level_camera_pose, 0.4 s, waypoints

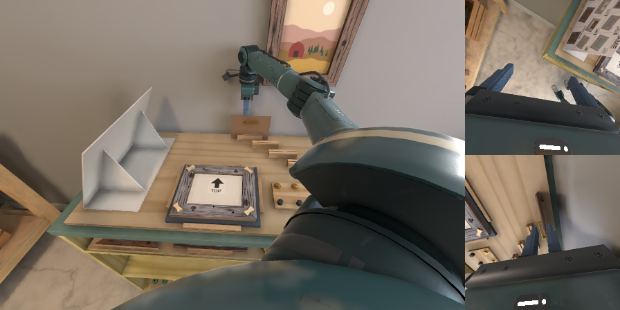R 56 359 675, 0 100 2, 6 -2 100, 17. L -580 107 138, -7 94 33, 98 1 19, 110. Base. Head -45 42. Camera 522, 0 67 74, 100 0 0
R514590419500600502506498600017 L355527284493594533598501519110 B500500500 E500500

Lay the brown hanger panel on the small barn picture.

R514597419 E501500
